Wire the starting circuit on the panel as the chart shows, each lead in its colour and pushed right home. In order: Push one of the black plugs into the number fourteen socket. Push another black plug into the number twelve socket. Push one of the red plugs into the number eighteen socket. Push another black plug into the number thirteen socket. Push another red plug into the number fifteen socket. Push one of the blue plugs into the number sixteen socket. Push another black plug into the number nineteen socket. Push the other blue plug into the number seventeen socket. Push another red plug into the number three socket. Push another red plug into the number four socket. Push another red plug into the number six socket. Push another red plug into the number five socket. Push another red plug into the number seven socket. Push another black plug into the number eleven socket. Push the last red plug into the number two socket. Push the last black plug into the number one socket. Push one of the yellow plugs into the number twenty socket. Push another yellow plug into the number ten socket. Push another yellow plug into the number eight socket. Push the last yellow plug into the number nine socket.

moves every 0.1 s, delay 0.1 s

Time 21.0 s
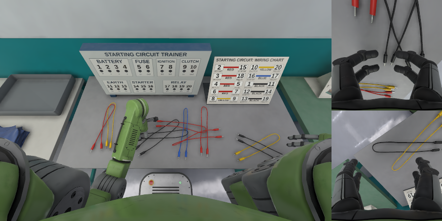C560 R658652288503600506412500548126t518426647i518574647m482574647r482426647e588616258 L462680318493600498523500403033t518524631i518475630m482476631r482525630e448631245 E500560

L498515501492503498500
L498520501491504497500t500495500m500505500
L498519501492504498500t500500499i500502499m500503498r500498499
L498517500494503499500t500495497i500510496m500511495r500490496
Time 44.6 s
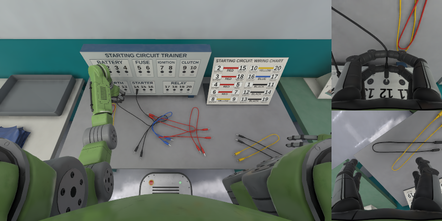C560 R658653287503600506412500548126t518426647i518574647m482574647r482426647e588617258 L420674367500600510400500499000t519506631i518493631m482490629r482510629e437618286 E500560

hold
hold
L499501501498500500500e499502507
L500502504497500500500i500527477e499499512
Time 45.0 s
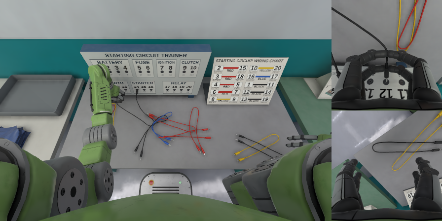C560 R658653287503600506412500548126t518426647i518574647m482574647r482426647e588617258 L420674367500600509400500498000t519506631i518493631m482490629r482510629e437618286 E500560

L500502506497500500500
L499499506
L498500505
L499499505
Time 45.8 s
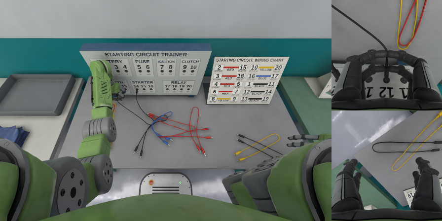C560 R658652287503600506412500548126t518426647i518574647m482574647r482426647e588616258 L420673371500600506400500498000t519506631i518493631m482490630r482510629e436615292 E500560

hold
L499498501
hold
hold
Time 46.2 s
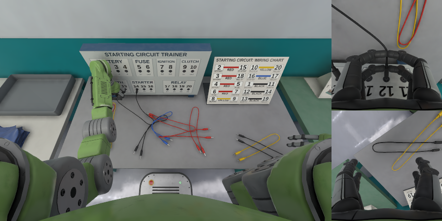C560 R658652287503600506412500548126t518426647i518574647m482574647r482426647e588616258 L420673372500600507400500499000t519506631i518493631m482490630r482510629e436615292 E500560

hold
L498497503502500500500
L498496506
L498496509502500500500
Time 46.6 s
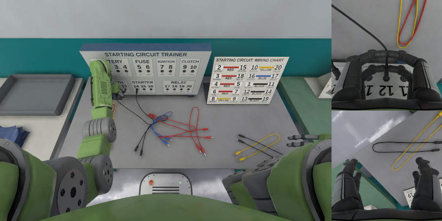C560 R658652287503600506412500548126t518426647i518574647m482574647r482426647e588616258 L420673373500600508400500499000t519506631i518493631m482490630r482510629e436616292 E500560

L499497510
L498497509
L498497508
hold
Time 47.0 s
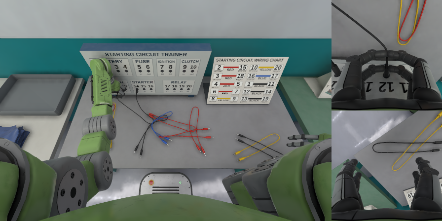C560 R658652288503600506412500548126t518426647i518574647m482574647r482426647e588616259 L420672376500600509400500499000t519506631i518493631m482490630r482510629e436614295 E500560

hold
hold
hold
hold
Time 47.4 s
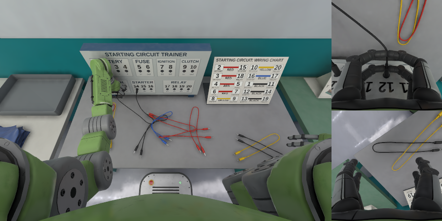C560 R658652288503600506412500548126t518426647i518574647m482574647r482426647e588616259 L420672376500600509400500499000t519506631i518493631m482490630r482510629e436614295 E500560

hold
hold
hold
hold
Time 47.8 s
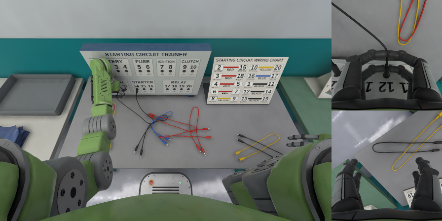C560 R658652288503600506412500548126t518426647i518574647m482574647r482426647e588616259 L420672376500600509400500499000t519506631i518493631m482490630r482510629e436614295 E500560

hold
hold
hold
hold
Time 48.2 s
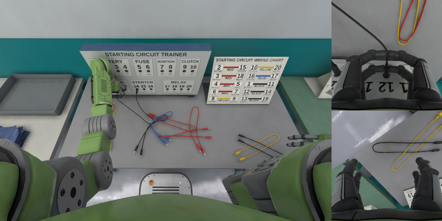C560 R658652288503600506412500548126t518426647i518574647m482574647r482426647e588616259 L420672376500600509400500499000t519506631i518493631m482490630r482510629e436614295 E500560

hold
hold
hold
hold
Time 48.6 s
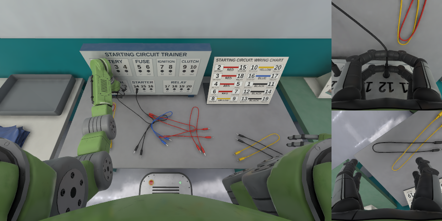C560 R658652288503600506412500548126t518426647i518574647m482574647r482426647e588616259 L420672376500600509400500499000t519506631i518493631m482490630r482510629e436614295 E500560

hold
hold
hold
hold
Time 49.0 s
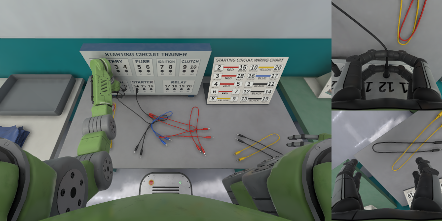C560 R658652288503600506412500548126t518426647i518574647m482574647r482426647e588616259 L420672376500600509400500499000t519506631i518493631m482490630r482510629e436614295 E500560

hold
hold
hold
hold
L499497502t500484487i500525480m500524483r500476483
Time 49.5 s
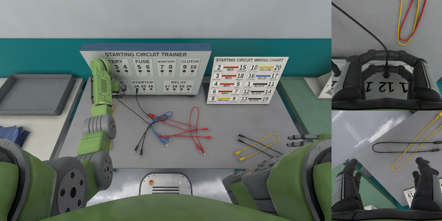C560 R658652288503600506412500548126t518426647i518574647m482574647r482426647e588616259 L420672376500600509400500499000t519506631i518493631m482490630r482510629e436614295 E500560

L499497500t500494493i500513490m500514492r500487492
L499498500t500505498i500497498m500500499r500500499
L499497498t500509500i500491500m500494501r500506501
L499491491t500509501i500489501m500494501r500506501
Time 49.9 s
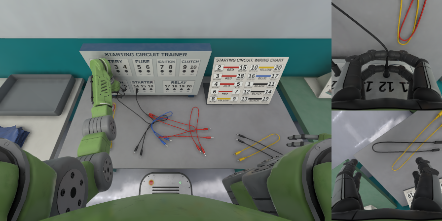C560 R658652287503600506412500548126t518426647i518574647m482574647r482426647e588616258 L420672375500600509400500499000t519509629i518493629m482489630r482512630e436615294 E500560

L499484481i500490501m500494500r500505501
L499479467500498500500t500502500i500496500m500498500r500502500
L500478455500495500500i500499500
L507483447499488499500i500501500m500501500r500499500
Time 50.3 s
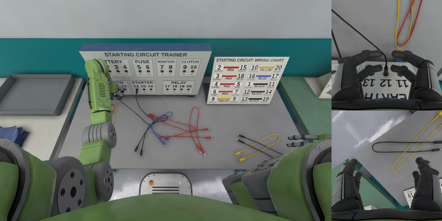C560 R658652287503600506412500548126t518426647i518574647m482574647r482426647e588616258 L420665365499599510400500497018t519517630i518483630m482483631r482517630e437616287 E500560

L517488446498480499500
L536493461498473499500
L553495480498469499500t500503500i500497500m500497500r500503500
L563498496498467499500t500508500i500492500m500492500r500508500
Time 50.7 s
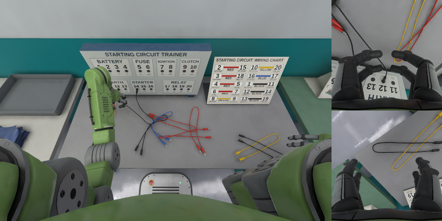C560 R658652288503600506412500548126t518426647i518574647m482574647r482426647e588616259 L430661349497599510405501467017t519517630i518483630m482484630r482516630e442621271 E500560

L565501503498466499500m500492500r500508500
L564506505498467499500
L561512505499468499500
L555524504499470498500
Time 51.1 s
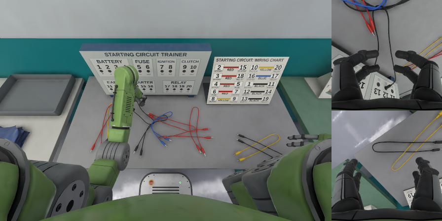C560 R658652287503600506412500548126t518426647i518574647m482574647r482426647e588616258 L456662349493600506430499428032t519524630i518476630m482476631r482524631e450623272 E500560

L549534502500472498500
L539537498500478499500
L530533495500484499500
L520525494501491499500
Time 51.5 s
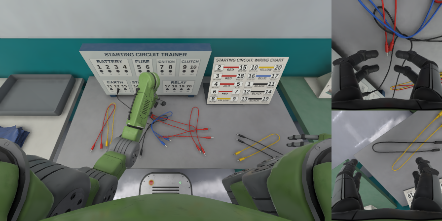C560 R658652287503600506412500548126t518426647i518574647m482574647r482426647e588616258 L475675350492600502460499408033t519525630i518476630m482476631r482524631e457628277 E500560

L512516494
L505508496
hold
L499500499
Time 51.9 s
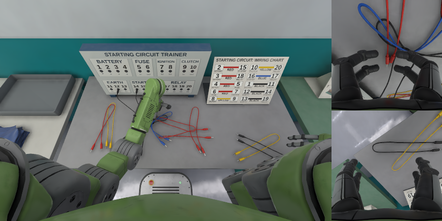C560 R658652287503600506412500548126t518426647i518574647m482574647r482426647e588616258 L479681349493600502465500406033t519525630i518476630m482476631r482524631e459630275 E500560

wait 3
L499499499
hold
hold
L499499499
hold
hold
L495506501491500500500t500494500i500505500m500505500r500495500
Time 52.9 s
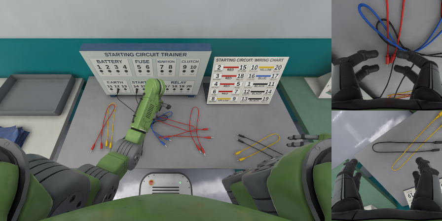C560 R658652287503600506412500548126t518426647i518574647m482574647r482426647e588616258 L479681349493600503465500406033t519525630i518476630m482476631r482524631e459630275 E500560

L492513502483499501500
L490515504479498502500m500505500r500495500
L490515504480498503500t500498500i500505500m500505500r500495500
L493512502487499501500i500505500m500505500r500495500
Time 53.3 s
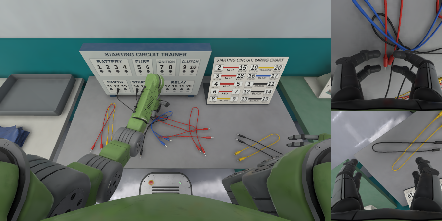C560 R658652287503600506412500548126t518426647i518574647m482574647r482426647e588616258 L476686350491598480467478408023t519519630i518480630m482480631r482519631e460625286 E500560

L497510499t500498500m500505500r500495500
L499507497t500497500i500505500m500505500r500495500
L499504498501500500500t500497500i500505500m500505500r500495500
L500502501t500496500m500505500r500495500
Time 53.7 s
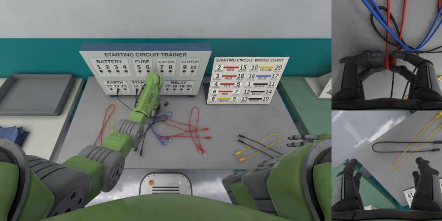C560 R658652287503600506412500548126t518426647i518574647m482574647r482426647e588616258 L475690349491596472468470410015t519516630i518486630m482486631r482514631e461621293 E500560

L501501505t500496500i500505500m500505500r500495500
L502501508502500499500t500496500i500505500m500505500r500496500
L503500510504500498500t500496500i500505500m500500499r500500501
L503500510506500498500t500496500i500505500m500499500r500499500
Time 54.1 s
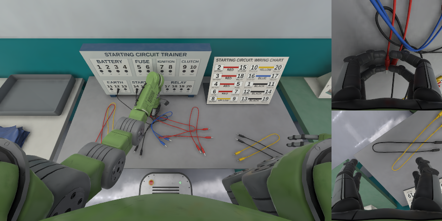C560 R658652287503600506412500548126t518426647i518574647m482574647r482426647e588616258 L476690352491596473468472410004t519512630i518491630m482491631r482512631e461620295 E500560

L503500510507500497500t500503500i500494500m500495500r500502500
L501499506509500496500t500509500i500488500m500491500r500508499
L501496500512500496500m500491499r500509499
L504495495515501499500m500494500r500506500
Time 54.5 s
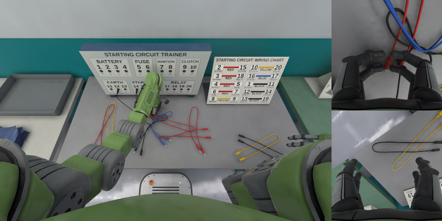C560 R658652287503600506412500548126t518426647i518574647m482574647r482426647e588616258 L477690356495599484467483407014t519516630i518486630m482485631r482516630e461622292 E500560

L508496493517501501500r500501500
L506502494512500502500
L502507497t500496500i500503500m500503500r500498500
L500510500t500497499i500502499m500502499
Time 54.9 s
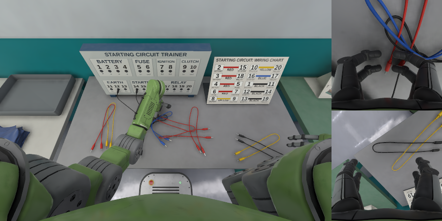C560 R658652287503600506412500548126t518426647i518574647m482574647r482426647e588616259 L480690355493600502466500406021t519519630i518482630m482481631r482519630e460630281 E500560

L499510501t500493497i500508496m500508496r500492496
Lt500489494i500516491m500516491r500485492
Lt500484491i500523485m500523485r500477486
L498505498500501499500t500485492i500520487m500521487r500479489
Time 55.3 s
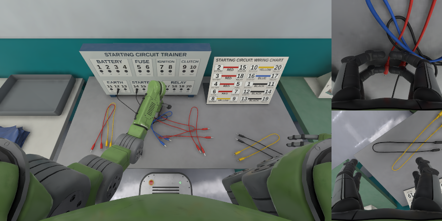C560 R658652288503600506412500548126t518426647i518574647m482574647r482426647e588616259 L480692355493600502467500406000t519509626i518493625m482490626r482511625e460630281 E500560

Lt499490495i500514492m500519488r500482491
Lt499489495i500516490m500516492r500484493
Lt500488494i500518488m500518491r500483492
Lt500487493i500519487m500518490r500482491
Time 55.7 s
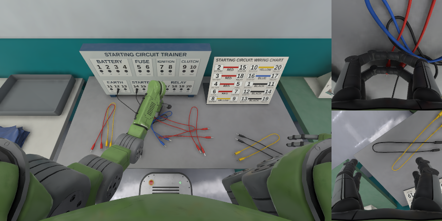C560 R658652288503600506412500548126t518426647i518574647m482574647r482426647e588616259 L480692356493600502466500406000t518505626i518494626m482495624r482507624e460630281 E500560

Lt500487492i500521486m500519489r500481490
Lt500486491i500522485m500520488r500480489
Li500522484r500479489
Li500522483m500521487r500479488
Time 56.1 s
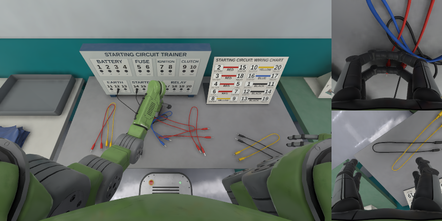C560 R658652288503600506412500548126t518426647i518574647m482574647r482426647e588616259 L480691356493600503466501406000t518504628i518494628m482495626r482506625e460630281 E500560

Lt500485489
Li500523482r500479487
Lm500521486
Lr500478487
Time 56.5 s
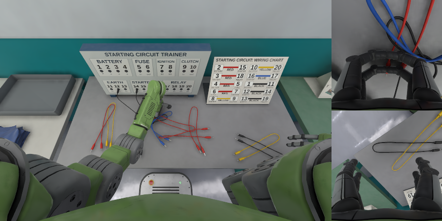C560 R658652288503600506412500548126t518426647i518574647m482574647r482426647e588616259 L480691356493600503466501406000t518504628i518494628m482495626r482506625e460630281 E500560

Li500523482
L497507497r500479487
L497504497t500492494i500516489m500514492r500486493
L497500497t500505500i500500498m500499500r500501501
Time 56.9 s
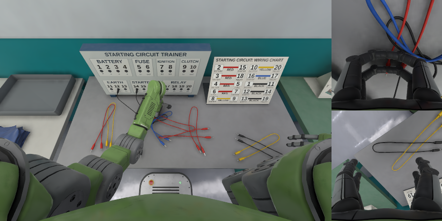C560 R658652288503600506412500548126t518426647i518574647m482574647r482426647e588616259 L480691356493600503466501406000t518504628i518494628m482495626r482506626e460630281 E500560

Lt500514502i500488502m500488504r500512504
L498499499t500513502i500486502m500486503r500513504
L499492498i500488503m500489503r500513505
L499485498t500501500i500498501m500497501r500507504
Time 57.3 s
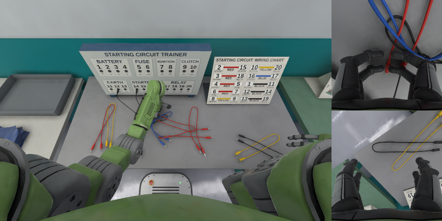C560 R658652287503600506412500548126t518426647i518574647m482574647r482426647e588616258 L480690355493600502466500406016t518517630i518484630m482484630r482514628e460630280 E500560

L499477499t500504501i500496501m500495501r500506502
L499475499t500507501i500493500m500493500r500506500
L499481499
L499489499
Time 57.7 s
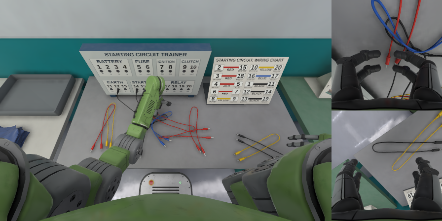C560 R658652287503600506412500548126t518426647i518574647m482574647r482426647e588616258 L480682355494600503466500406028t518523631i518478631m482478631r482522631e460629280 E500560

L499494500
Lt500500499
hold
L499499499
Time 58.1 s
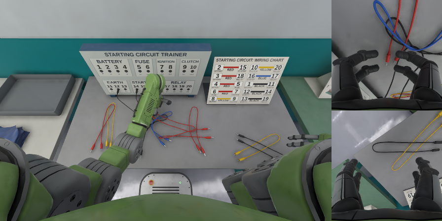C560 R658652287503600506412500548126t518426647i518574647m482574647r482426647e588616258 L480680355494600502466500406033t518525631i518475630m482475630r482524631e460628281 E500560

hold
hold
hold
L498507497497503501500t500497500i500503500m500503500r500497500
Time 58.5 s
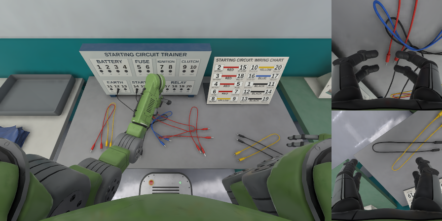C560 R658652287503600506412500548126t518426647i518574647m482574647r482426647e588616258 L480680355494600502466500406033t518525630i518475630m482475630r482524631e460628281 E500560

L498515496493507503500t500495500i500505500m500505500r500495500
L498519495491509504500r500495500
L498518495492508504500t500497500i500504500m500504500r500496500
L498516496495505503500t500501500i500503499m500503499r500497499
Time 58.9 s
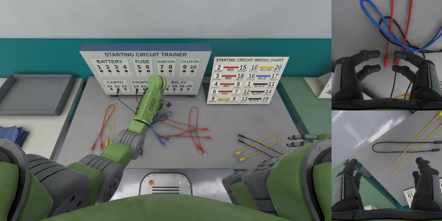C560 R658652287503600506412500548126t518426647i518574647m482574647r482426647e588616258 L479686353489599493458489410024t518520630i518480630m482480630r482520631e461627284 E500560

L499514498t500495497i500510495m500510495r500490495
L499510499t500501500i500501500m500501500r500499500
L499507499t500496499i500506498m500506498r500494498
L502503505t500501502i500496503m500496503r500505503
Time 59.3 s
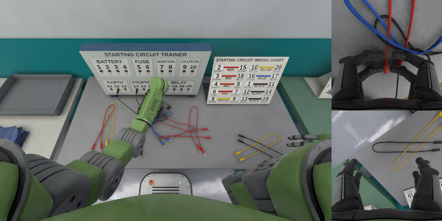C560 R658652287503600506412500548126t518426647i518574647m482574647r482426647e588616258 L479691353487599490455486412017t518518629i518485628m482485628r482514629e462626285 E500560

L505501510501500499500
L506500512504501498500r500506502
L505502510507501496500t500497501i500501502m500501501r500501501
L503504506509500495500t500496499i500503499m500505498r500495498
